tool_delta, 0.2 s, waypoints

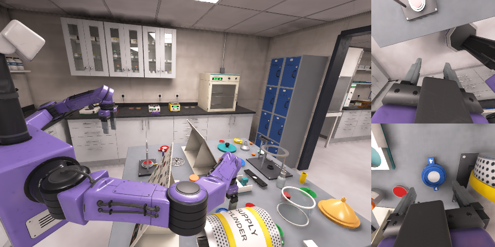R 192 558 550, -1 100 -1, 40 0 -91, 94. L -429 335 845, 0 100 1, -18 1 -98, 58. Base. Camera 646, 1 32 95, 100 -4 0

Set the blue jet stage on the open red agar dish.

R507504518500501500500 L499500500500500500500 B500500500
